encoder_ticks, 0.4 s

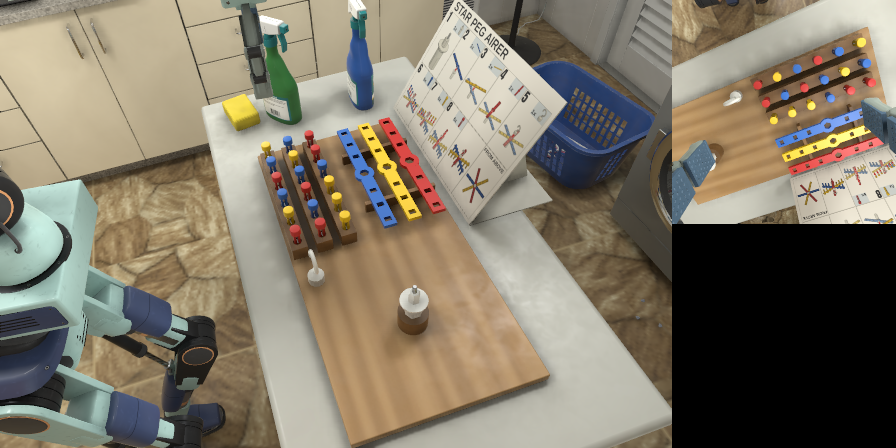R joints -36 11 -26 88 5 82 10, 467 109 394, 0 0 -100, 0 100 0, 138. Torso joints 397. Base. Camera 490 -611 843, 6 65 -76, 98 -18 -8
1644,2178,1757,3045,2104,2981,2159,138,397,0,0,2048

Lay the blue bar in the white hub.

1643,2177,1758,3047,2103,2981,2160,138,397,39,-56,2048
